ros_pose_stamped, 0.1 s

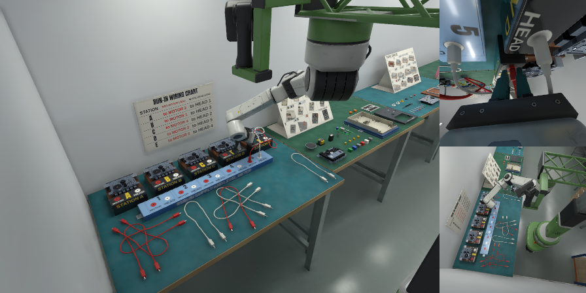R 855 -165 82, 31 -68 -66, 91 41 0, 18. Base. Camera -83 594 812, 73 -43 -53, -54 -84 -5
pose: {position: {x: 0.8549, y: -0.1652, z: 0.0822}, orientation: {x: 0.496, y: 0.765, z: -0.222, w: 0.346}}
gripper: {position: 0.0180}
base: {forward: 0.0000, left: 0.0000, turn_left: 0.000}

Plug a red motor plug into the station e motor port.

pose: {position: {x: 0.8509, y: -0.1546, z: 0.0967}, orientation: {x: 0.495, y: 0.765, z: -0.223, w: 0.347}}
gripper: {position: 0.0260}
base: {forward: -0.0001, left: 0.0000, turn_left: 0.000}
